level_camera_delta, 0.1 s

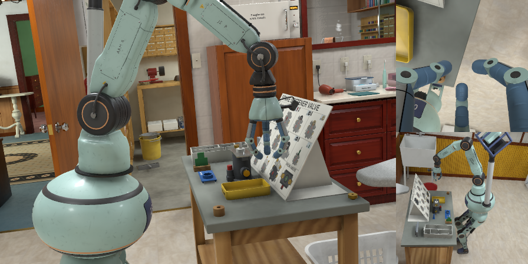R 161 277 1046, -1 100 0, -13 0 -99, 32, tips 0 -24 146, 21 11 146, -20 12 146. Base. Camera 449, -2 19 98, 100 9 0

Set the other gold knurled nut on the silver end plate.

R501501500500500500501t500500500i500500500m499500500 B500500500
